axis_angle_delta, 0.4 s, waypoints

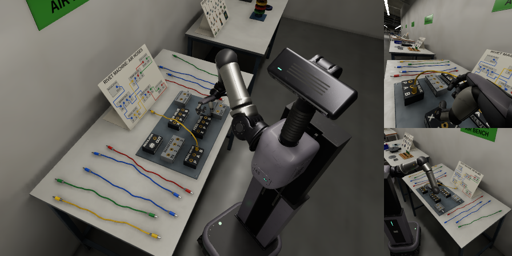R 39 -454 140, 43 50 -75, 87 -45 20, 16, tips 14 20 91, 14 59 92, 6 37 63, -9 34 55. Base. Camera 651 246 1118, -40 -52 -76, -82 57 4

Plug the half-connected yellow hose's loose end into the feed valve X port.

position: 0.2 0.3 0.2; rotation: 0.58 -0.66 -0.49 0.5; gripper: 1.6; thumb: 0.0 0.0 0.0; index: 0.0 -0.1 0.0; middle: 0.0 0.0 0.0; ring: 0.0 0.0 -0.1
base: -2.0 -2.0 0.1
